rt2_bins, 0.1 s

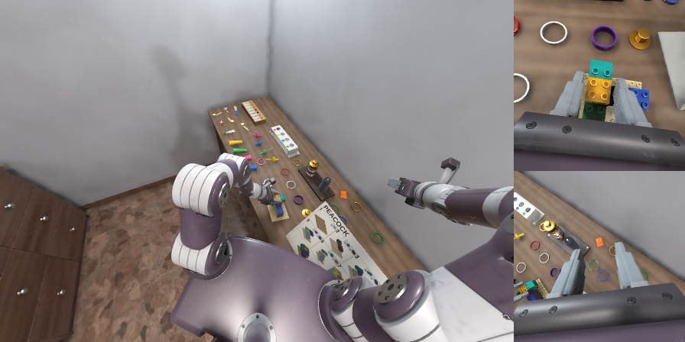R 463 -325 419, 71 1 -70, 1 -100 0, 43. L 454 68 86, 39 -60 -70, -85 -53 -1, 43. Base. Camera 12 24 907, 56 20 -80, 34 -94 0

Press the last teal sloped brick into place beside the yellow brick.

0 128 128 128 128 128 128 138 128 129 137 128 128 128 139 128 128 128
